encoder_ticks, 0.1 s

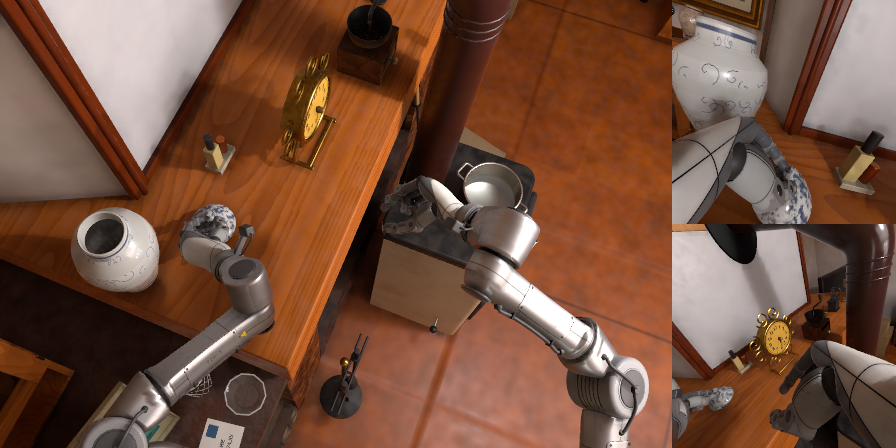R joints 106 11 -38 72 80 -72 80, 571 316 1563, -37 65 -67, 90 42 -9, 13, tips 15 30 134, 17 71 135, 7 47 80, -11 44 71. L joints 55 122 -59 130 50 -81 165, 493 664 1394, 72 26 -64, 34 -94 0, 4, tips 16 -36 133, 17 -66 134, 7 -47 72, -11 -44 64. Torso joints 872. Camera 129 243 2596, 35 14 -93, 38 -93 1
3259,2175,1616,2872,2962,1227,2961,13,15,30,134,17,71,135,7,47,80,-11,44,71,2674,3441,1382,3525,2620,1127,3929,4,16,-36,133,17,-66,134,7,-47,72,-11,-44,64,872

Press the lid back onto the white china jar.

3259,2174,1616,2871,2962,1228,2961,13,15,30,134,16,70,135,7,47,79,-11,44,70,2673,3440,1382,3524,2620,1127,3928,0,19,-66,120,23,-37,120,7,-47,69,-11,-45,61,872
